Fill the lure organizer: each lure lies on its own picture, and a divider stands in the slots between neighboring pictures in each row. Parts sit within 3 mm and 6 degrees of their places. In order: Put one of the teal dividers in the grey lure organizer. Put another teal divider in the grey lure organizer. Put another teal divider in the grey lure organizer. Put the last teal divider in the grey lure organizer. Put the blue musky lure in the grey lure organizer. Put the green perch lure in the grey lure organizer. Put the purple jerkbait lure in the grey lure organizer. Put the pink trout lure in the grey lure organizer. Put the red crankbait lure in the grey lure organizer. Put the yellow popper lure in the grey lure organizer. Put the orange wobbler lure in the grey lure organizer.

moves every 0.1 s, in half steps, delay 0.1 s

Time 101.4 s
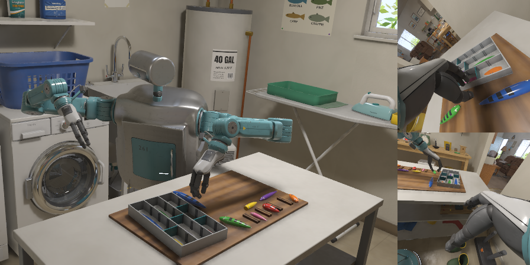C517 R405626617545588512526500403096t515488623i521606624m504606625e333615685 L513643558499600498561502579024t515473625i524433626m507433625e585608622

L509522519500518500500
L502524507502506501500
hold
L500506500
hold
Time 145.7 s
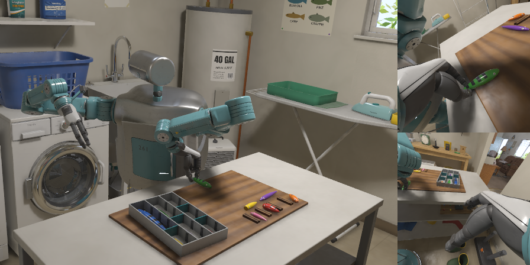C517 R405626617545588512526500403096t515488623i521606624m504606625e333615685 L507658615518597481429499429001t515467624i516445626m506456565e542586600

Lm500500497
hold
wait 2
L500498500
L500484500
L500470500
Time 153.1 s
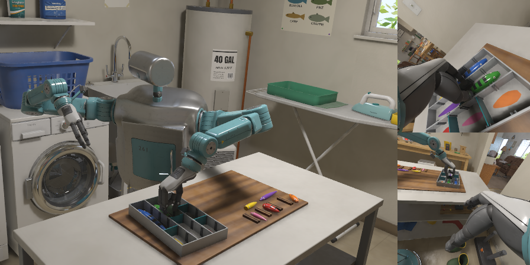C517 R405626617545588512526500403096t515488623i521606624m504606625e333615684 L488649538499600500574501567010t515471624i515436625m507457571e558593603

L488462491m500500502
L479476484m500500502
L479490484
L488498491
hold
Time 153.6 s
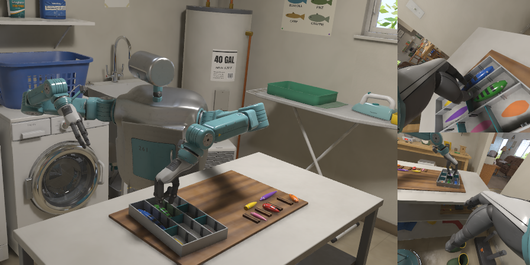C517 R405626617545588512526500403096t515488623i521606624m504606625e333615684 L484644535499600500574501567010t515471624i515436625m507457574e553592601

hold
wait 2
Lt500504501i500494501
Lt500516503i499481503
Lt500528502i499467501
Lt501533499i500466497
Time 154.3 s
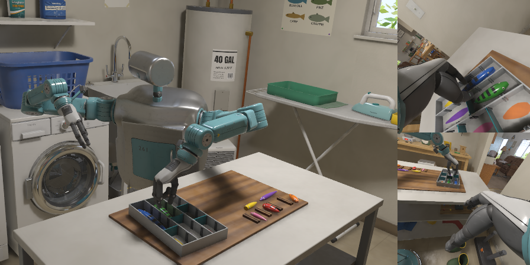C517 R405626617545588512526500403096t515488623i521606624m504606625e333615684 L484644535499600500574501567025t515480626i514424628m507457574e553592601

Lt500527496
Li501489497
hold
Lt500503499
L503500503500498500500t500498501i500504501
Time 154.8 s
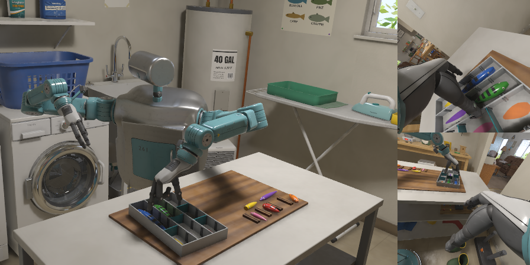C517 R405626617545588512526500403096t515488623i521606624m504606625e333615684 L484644535499600500574501567071t515512623i515394624m507457574e553592601

L521500514500490500500t500492501i500510501
L544500529502478501500t500486501i500511501
L570500546502464501500t500487501i500512497e577506544
L591502560500454500500i500513489e597524556
L602502565500450500500i501514483e599540562
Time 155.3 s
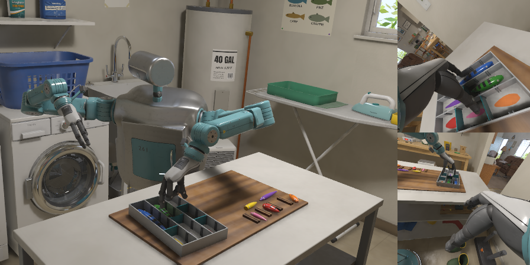C517 R404626617545588512526500403096t515488623i521606624m504606625e333615684 L495644542499600500560501580050t515498627i515410624m507457574e568593610

L604498568500448500500t500500497i501511485e588544566
L604500568501446498500t500496494i501510492e579550567
L605500570501446498500t500492487i501510498e567556566
L607502571502446499500t501489483i501505500e558558568
L606504568502446499500t501490486i501505500
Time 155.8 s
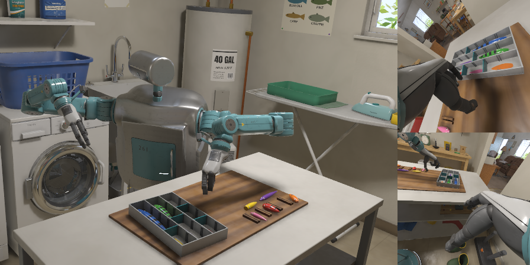C517 R405626617545588512526500403096t515488623i521606624m504606625e333615685 L526644562499600498511502599029t516488614i517430608m507457574e589607628

L606502568502446499500t501490492i500502500
L605502570502446499500t501490497
L605500570502446499500t500499500i500502500
L605502570502446499500t500500499i501504499m500500498
L607502571504446499500t500499500i500500501m499500500e515546568
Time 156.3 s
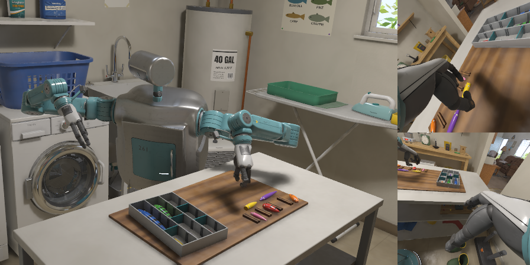C517 R405626617545588512526500403096t515488623i521606624m504606625e333615685 L551644578499600498468502595018t517478606i517432607m507457574e598623647

L606502568504448499500i500499500e511530574
L597502564504452499500t501496500e509518573
L586504559502456499500t500499500i500501499e504508568
L563512542503466497500t501498500i500499500e504500555
L541518526502480499500t500499500e501494542
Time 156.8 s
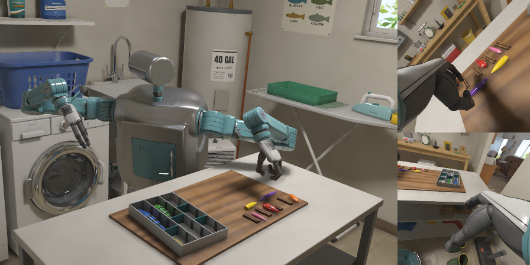C517 R405626617545588512526500403096t515488623i521606624m504606625e333615685 L577645595500600499429501570016t517475606i517433607m506457574e599628666

L519522514502490499500i500499500e500492531
L507524506e501492521
L500516500e500494508
hold
hold
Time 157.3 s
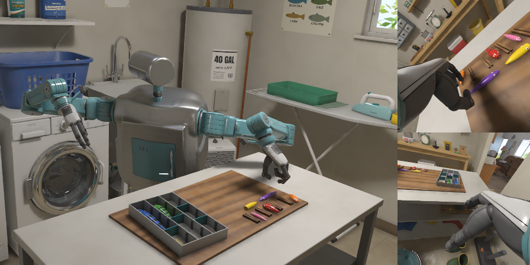C517 R405626617545588512526500403096t515488623i521606624m504606625e333615685 L579649597501600500426501567015t517474606i517432607m506457574e599627671

hold
hold
L491512487
L482526474e503480480
L478536467e503474474
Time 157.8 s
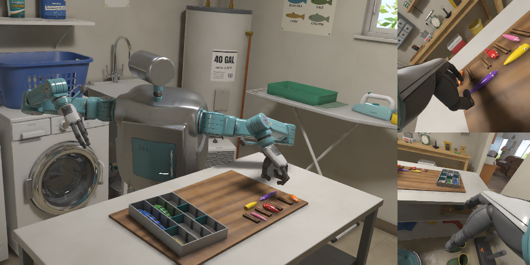C517 R405626617545588512526500403096t515488623i521606624m504606625e333615685 L578652594501600500426501567015t517474606i517432607m506457574e600625668

L475538468e502480469
L479536471e502492471
L485532479e500500477
L492526490e501502490
L497518497e500496500
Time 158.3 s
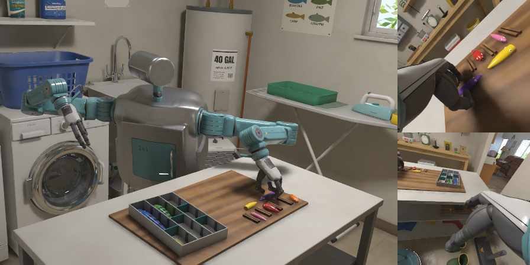C517 R405626617545588512526500403096t515488623i521606624m504606625e333615685 L573661588501600500426501567015t517474606i517432607m506457574e600622662

L500512500e501496504
Le501500504
hold
hold
hold
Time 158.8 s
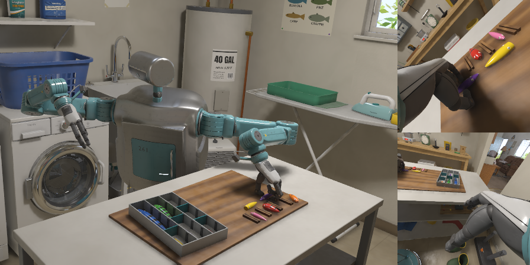C517 R405626617545588512526500403096t515488623i521606624m504606625e333616684 L573662588501600500426501567015t517474606i517432607m506457574e600622662

Lt500495500i500504500
hold
Li500504500
Li500505500
hold
Lt500499500i500505500
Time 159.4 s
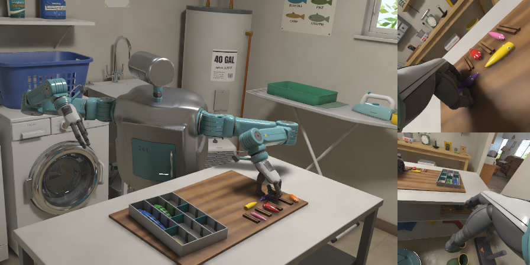C517 R405626617545588512526500403096t515488623i521606624m504606625e333616684 L573662588501600500426501567007t517469606i518437608m506457574e600622662

Lt501498500i501505500
Lt500499500i500501500
Lt500500499i500501499m500499500
Lt500499499i500502498m501500497
Lt501497499i501504498
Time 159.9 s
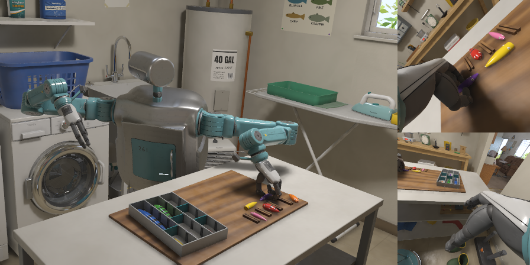C517 R405626617545588512526500403096t515488623i521606624m504606625e333616684 L573662588501600500426501567006t517469606i518439607m506457572e600622662

Lm500500497
Lt500498499m500500497
Lm500500497
Li500503499m500500497
Lm500499498
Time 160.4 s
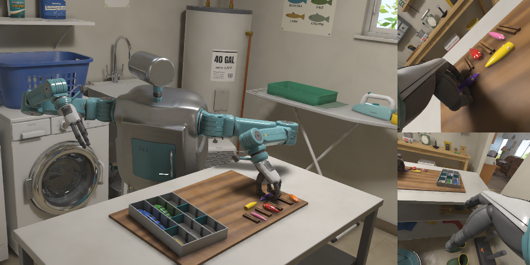C517 R405626617545588512526500403096t515488623i521606624m504606625e333616684 L573662588501600500426501567005t518468606i518440608m506457568e600622662

hold
hold
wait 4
L500498500
L500494500
L500480500
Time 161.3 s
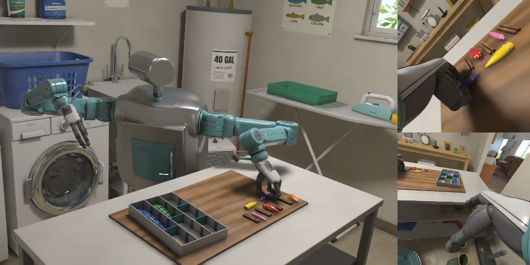C517 R405626617545588512526500403096t515488623i521606624m504606625e333616684 L573662588501600500426501567005t518468606i518440608m506456567e600622662

L500456500500502500500
L496442501500512500500
L486440505500530500500
L479454507500548500500e502516523
L476476506500558500500
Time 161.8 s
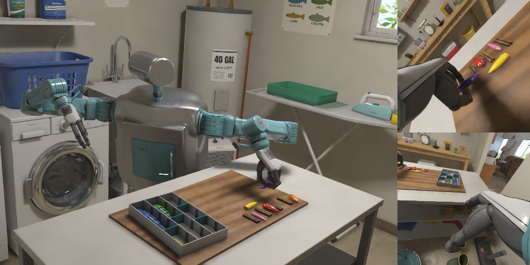C517 R405626617545588512526500403096t515488623i521606624m504606625e333615684 L570649589501600500441501580005t518468606i518440608m506456567e600623664

L474494505500562500500
L473502507500564500500
L473502509499564502500
L475500508499562502500e496518524
L475500508500562500500e496520514
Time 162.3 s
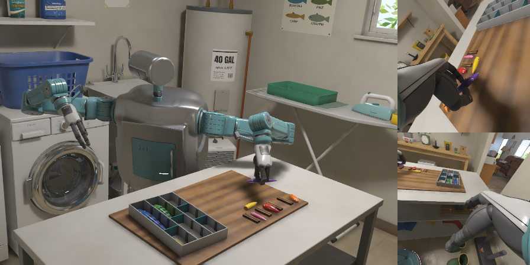C517 R405626617545588512526500403096t515488623i521606624m504606625e333615685 L563648591500600499499501600005t518468606i518440608m506456567e599627673

L473500507500564500500
L473500507500564500500
L473500507500564500500
L473500507500564500500
L475500508500564500500e502504478
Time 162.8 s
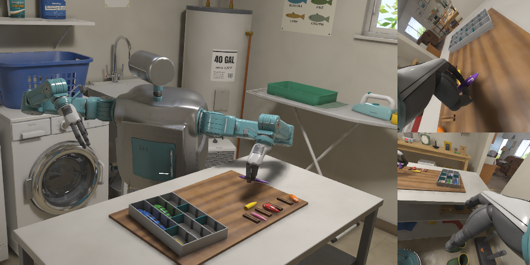C517 R405626617545588512526500403096t515488623i521606624m504606625e333615685 L556648593500600499550501587005t518468606i518440608m506456567e599628672

L479500507500550500500
L489500503500524500500
hold
hold
hold
L491502504500526500500
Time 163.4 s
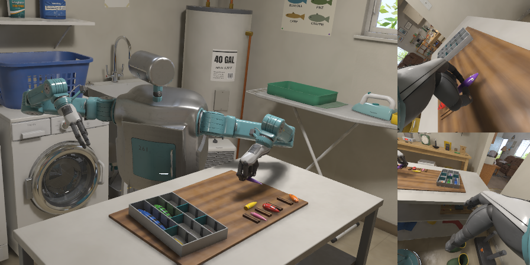C517 R405626617545588512526500403096t515488623i521606624m504606625e333615684 L553648594499600499568501573005t518468606i518440608m506456567e599628669

L479500507500552500500
L473500507500564500500
L473500507500564500500
L473500507500562500500
L473500507500562500500
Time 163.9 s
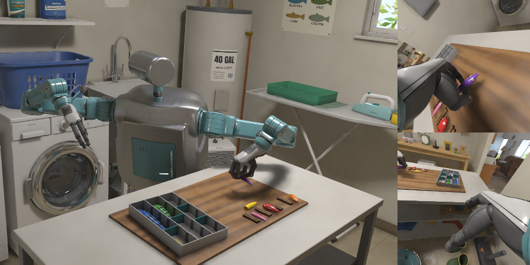C517 R405626617545588512526500403096t515488623i521606624m504606625e333615684 L548648596499600499594501534005t518468606i518440608m506456567e599625660

L473500507500564500500
L473500507500564500500
L473500507500564500500
L473500507501562498500
L473500507501562498500
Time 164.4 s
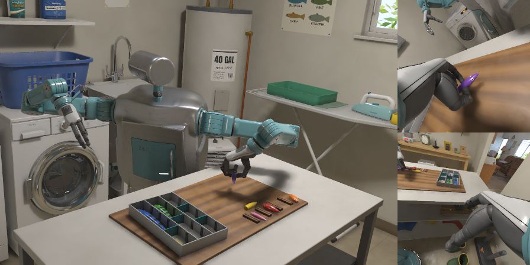C517 R405626617545588512526500403096t515488623i521606624m504606625e333615684 L540648598499600500596501471005t518468606i518440608m506456567e597619645

L473500507500562500500
L473500507500564500500
L473500507500564500500e475478441
L473500509500562500500e474474443
L475500510500562500500
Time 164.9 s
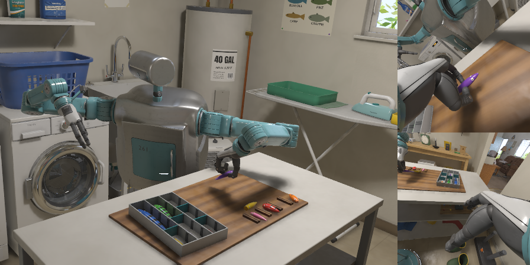C517 R405626617545588512526500403096t515488623i521606624m504606625e333615685 L533648600499600500564501423005t518468606i518440608m506456567e591613630

L475500508500562500500
L473500507500562500500
L473500507500562500500
L473500507500564500500e457480451
L473500507500564500500e458482455
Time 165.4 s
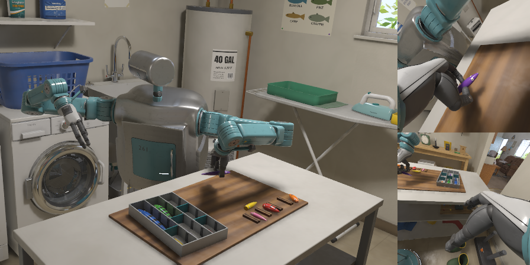C517 R405626617545588512526500403096t515488623i521606624m504606625e333615685 L527649602499600501517501402005t518468606i518440608m506456567e581609617

L473500507500562500500e454482456
L473502507501562498500
L473500507500562500500e454478465
L473500509500562500500e454466471
L475502508500560500500e455464475
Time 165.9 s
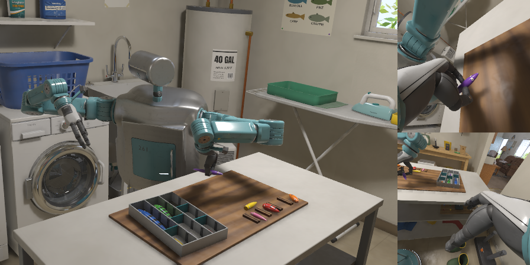C517 R405626617545588512526500403096t515488623i521606624m504606625e333615685 L520649604500600501460501408005t518468606i518440608m506456567e569603607

L478518506500554500500e460468481
L482536503500542500500e467472485
L491548504500524500500e478484490
L498554501e491502494
L500546500e500516494
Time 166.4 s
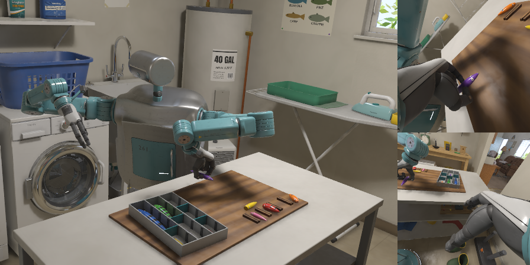C517 R405626617545588512526500403096t515488623i521606624m504606625e333615684 L515657605501600501430502429005t518468606i518440608m506456567e561598603

L502530501e503514497
L500514500
L500504500
hold
hold
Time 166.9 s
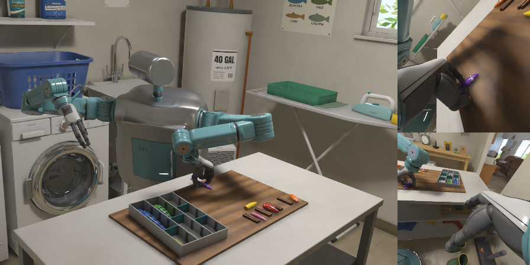C517 R405626617545588512526500403096t515488623i521606624m504606625e333615684 L515662605501600501430501429005t518468606i518440608m506456567e561600602

hold
Lt499500500i500502499
Lt499500500i500501500
Lt500501500i500499500
Lt501502500i500498500
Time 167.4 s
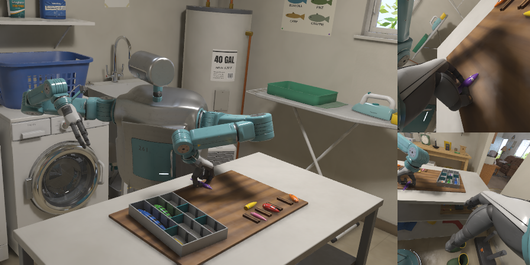C517 R405626617545588512526500403096t515488623i521606624m504606625e333615684 L515662605501600501430501429006t517468606i518439608m506456567e561600602

Lt501503501i500497500
Lt500504501i500497500
Lt499504500i499495500m500500501
Lt499502499m500501504
Lm500501505
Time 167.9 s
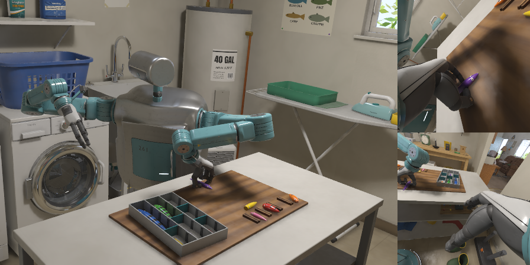C517 R405626617545588512526500403096t515488623i521606624m504606625e333615684 L515662605501600501430501429013t517473607i518434608m506456567e561600602

Lm500500505
L500498500m500500504
L500494500
L500484500
L500470500
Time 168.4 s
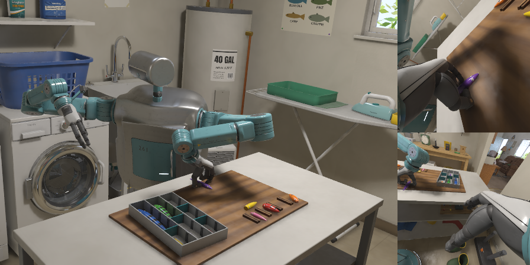C517 R405626617545588512526500403096t515488623i521606624m504606625e333615684 L515661605501600501430501429014t517473606i517433608m506457574e561600603

L500460500
L500452500e501472511
L500454500e499466512
L500464500e497468512
L500478500500502500500e498480508
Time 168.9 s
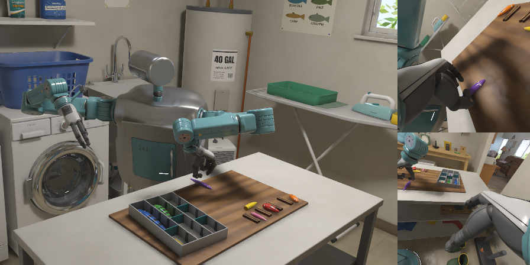C517 R405626617545588512526500403096t515488623i521606624m504606625e333615684 L515650605501600501430501429014t517473606i517433608m506457574e561593605

Le499490504
hold
hold
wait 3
Lt500502504i499497506
Lt501512514i498485515
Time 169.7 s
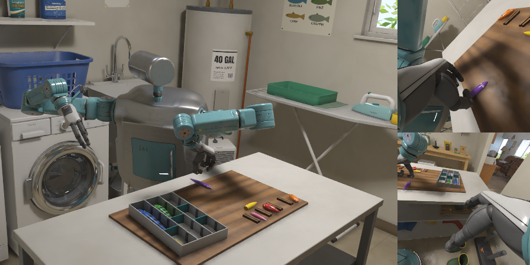C517 R405626617545588512526500403096t515488623i521606624m504606625e333615684 L515649605501600501429501429014t517474607i517432609m506457574e561592606

Lt501525518i498471516
Lt499533513i499467509
Lt500527505
Lt498515500
Lt498507498
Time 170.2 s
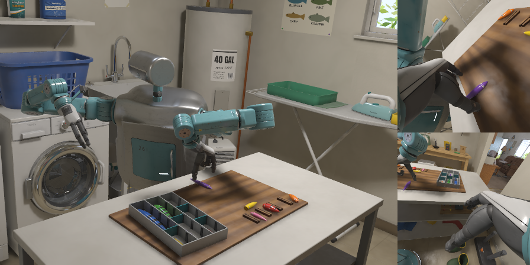C517 R405626617545588512526500403096t515488623i521606624m504606625e333615684 L515649605501600501429501429069t517510624i515395624m506457574e561592606

hold
hold
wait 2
L495500505497498497500t500493502i500510502
L489500509495498495500t500487502i500515502
L487500511493498494500t500486501i500516501
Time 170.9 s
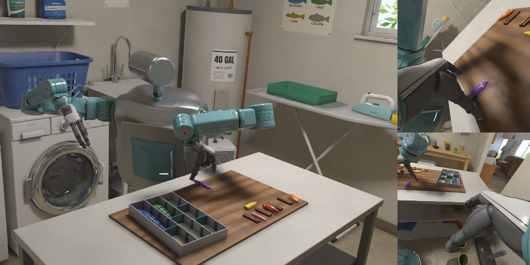C517 R405626617545588512526500403096t515488623i521606624m504606625e333615684 L514649606503600499430501429062t515508624i515403626m506457574e560591605

L489500511493500494500t500489501i500511500
L488500513493500494500i500510500
L486500513493498494500t500496498i500511500
L487500511493498494500t500493499i500511500
L487500511493498494500t500491500i500511500
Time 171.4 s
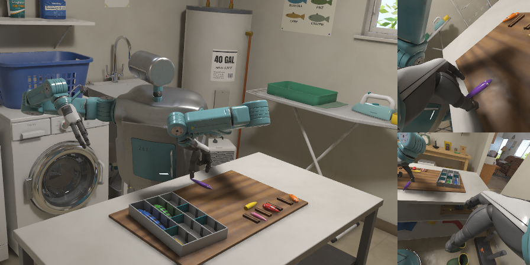C517 R405626617545588512526500403096t515488623i521606624m504606625e333615684 L511649609508599492431500428039t515494625i515422626m506457574e555588604

L489500511493498494500t500489500i500513500
L489500511493500494500t500489500i500506500
L487500511495500495500t500490500i500506500
L486500513495498495500t500490500
L486502513493498494500t500500499e473482499
